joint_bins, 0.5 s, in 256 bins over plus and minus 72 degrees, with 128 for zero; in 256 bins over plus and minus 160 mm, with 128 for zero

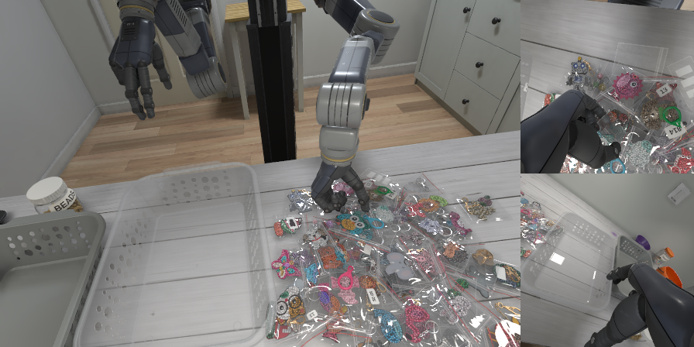R joints -16 65 14 90 -18 -115 -8, 570 -158 258, 0 0 -100, 100 0 0, 96, tips 15 -12 123, 23 106 124, 6 106 125, -10 40 66, -21 39 60. L joints 9 80 -73 24 70 -87 -103, 662 226 37, 28 55 -79, 35 71 61, 20, tips 15 -22 124, 15 -71 125, 6 -44 74, -10 -40 66, -22 -39 60. Torso joints 539. Camera 1081 134 502, -74 -16 -65, -11 99 -11

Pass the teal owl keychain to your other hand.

128 128 128 128 128 128 128 255 128 128 128 128 128 128 128 128 128 128 128 128 128 128 128 128 129 128 128 128 127 128 25 127 125 128 128 133 128 128 128 128 128 128 128 128 128 128 128
